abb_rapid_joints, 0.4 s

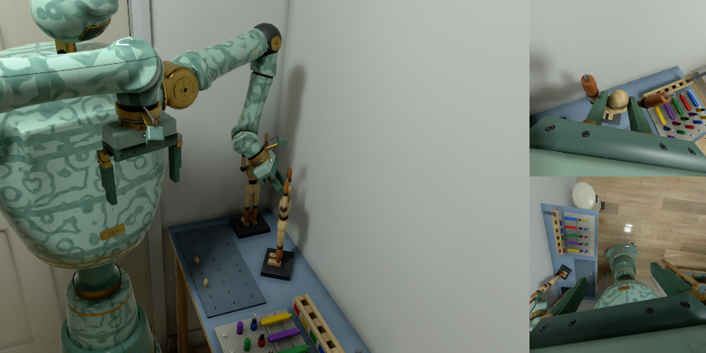R joints 123 17 -93 101 -94 109 -132, 348 -18 645, 0 1 -100, 0 -100 -1, 110. L joints 6 109 -92 128 -21 -63 -4, 149 562 313, 53 40 -74, 62 -79 1, 35. Torso joints 516. Base. Camera 965 -336 1080, -61 60 -51, 67 74 7
T_ROB_R: MoveAbsJ [123.2,16.6,-93.2,101.1,-94.1,109.4,-131.6], vmax, fine, tool0;
T_ROB_R: g_MoveTo 110.0;
T_ROB_L: MoveAbsJ [6.4,108.7,-91.9,128.3,-20.9,-62.9,-3.9], vmax, fine, tool0;
T_ROB_L: g_MoveTo 35.3;
Set_torso [515.5];
Set_base [0.0,0.0,0.0];

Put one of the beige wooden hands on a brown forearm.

T_ROB_L: MoveAbsJ [6.2,111.5,-94.3,132.2,-22.7,-65.7,-1.7], vmax, fine, tool0;
Set_base [0.0,0.2,0.0];
